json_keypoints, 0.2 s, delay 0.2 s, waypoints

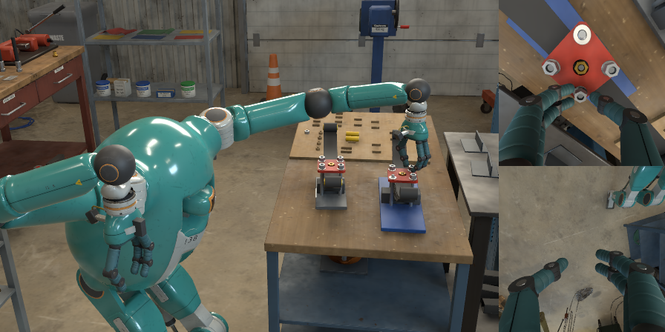R 267 -460 233, 0 0 -100, 0 100 0, 40, tips 0 -29 145, 12 28 146, -12 28 146. L 619 480 125, 0 1 -100, -86 51 1, 22, tips 0 20 145, 12 -19 147, -12 -19 146. Base. Camera 896 -1214 886, -40 82 -41, 91 42 -4
{"right": {"points": [267.1, -460.1, 353.2, 266.7, -490.0, 233.2, 266.6, -429.9, 233.2], "thumb": [0.0, -29.3, 145.1], "index": [11.5, 28.3, 146.3], "middle": [-11.5, 27.6, 146.4]}, "left": {"points": [619.6, 479.0, 245.3, 601.1, 491.2, 125.5, 637.0, 469.7, 125.1], "thumb": [0.0, 20.2, 145.3], "index": [11.5, -18.8, 146.8], "middle": [-11.5, -18.7, 146.5]}, "base": [0.0, 0.0, 0.000]}

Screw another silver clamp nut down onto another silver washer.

{"right": {"points": [266.3, -460.0, 353.3, 266.8, -490.2, 233.3, 266.7, -429.4, 233.4], "index": [11.5, 28.8, 147.2], "middle": [-11.5, 27.3, 146.5]}, "left": {"points": [619.3, 478.8, 245.9, 604.6, 488.9, 126.0, 633.6, 471.8, 125.8], "thumb": [0.0, 15.7, 145.3], "index": [11.5, -13.8, 146.8], "middle": [-11.5, -14.2, 146.4]}, "base": [-0.1, 0.0, 0.000]}
